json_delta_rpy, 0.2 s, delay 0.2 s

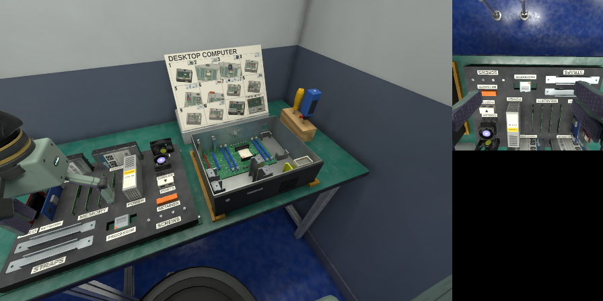R 486 179 201, 0 0 -100, 0 100 0, 120. Base. Camera 233 -30 513, 67 -26 -69, -36 -93 0

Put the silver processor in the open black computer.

{"base": {"forward": 0.1, "left": 0.0, "turn_left": 0.0}}
